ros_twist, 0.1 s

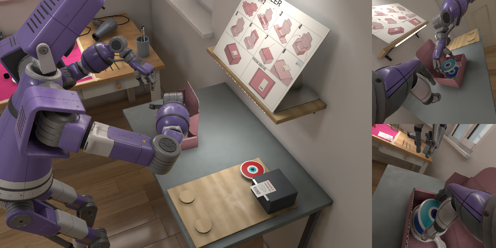R 511 34 872, -3 3 -100, 55 83 1, 87, tips 15 -6 124, 21 96 125, 4 97 125, -12 94 121. L 473 206 951, 12 -17 -98, -58 79 -21, 14, tips 15 -26 124, 15 -67 125, 7 -43 75, -10 -40 66. Base. Camera 45 -1029 1891, 33 67 -66, 90 -44 0

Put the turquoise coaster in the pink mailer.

right_twist: {linear: {x: 0.004, y: 0.003, z: -0.105}, angular: {x: 0.00, y: 0.00, z: 0.00}}
right_gripper: {position: 0.072}
right_thumb: {thumb_x: 0.000, thumb_y: 0.000, thumb_z: 0.000}
right_index: {index_x: 0.000, index_y: 0.000, index_z: 0.000}
right_middle: {middle_x: 0.000, middle_y: 0.000, middle_z: 0.000}
right_ring: {ring_x: 0.000, ring_y: 0.000, ring_z: 0.000}
left_twist: {linear: {x: 0.000, y: 0.000, z: 0.000}, angular: {x: 0.00, y: 0.00, z: 0.00}}
left_gripper: {position: 0.014}
left_thumb: {thumb_x: 0.000, thumb_y: 0.000, thumb_z: 0.000}
left_index: {index_x: 0.000, index_y: 0.000, index_z: 0.000}
left_middle: {middle_x: 0.000, middle_y: 0.000, middle_z: 0.000}
left_ring: {ring_x: 0.000, ring_y: 0.000, ring_z: 0.000}
cmd_vel: {linear: {x: 0.000, y: 0.000}, angular: {z: 0.00}}
